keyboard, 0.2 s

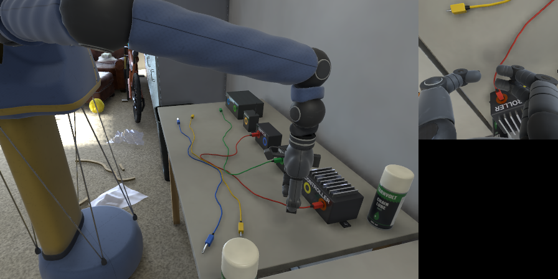R 227 501 585, 0 100 -1, 27 0 96, 27, tips 0 -25 158, 15 24 160, -15 24 160. Base. Camera 571, 0 47 88, 100 -1 0

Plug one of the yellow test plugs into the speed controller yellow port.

> a17 f2 s3 e11
